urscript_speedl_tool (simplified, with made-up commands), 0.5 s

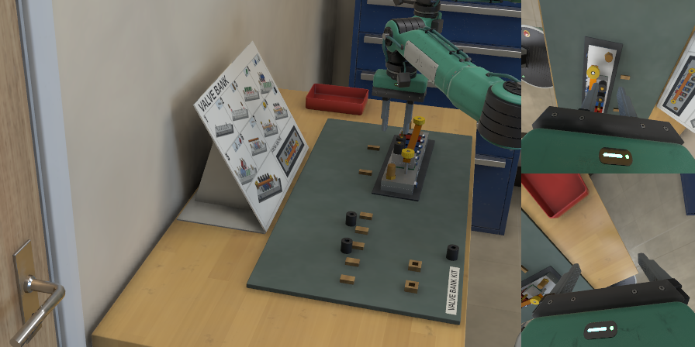R 451 686 2039, 0 100 0, 57 0 82, 110. L 314 692 1587, 0 100 1, -95 0 30, 36. Base. Camera 837, 1 46 89, 100 -2 0

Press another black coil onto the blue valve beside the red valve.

right: speedl(in_tool([0.000, 0.000, 0.000, 0.00, 0.00, 0.00]), a=5)
right: rq_move(0)
left: speedl(in_tool([0.236, 0.047, 0.074, 0.00, 0.00, 0.00]), a=5)
left: rq_move(172)
set_base([0.000, 0.000, 0.000])
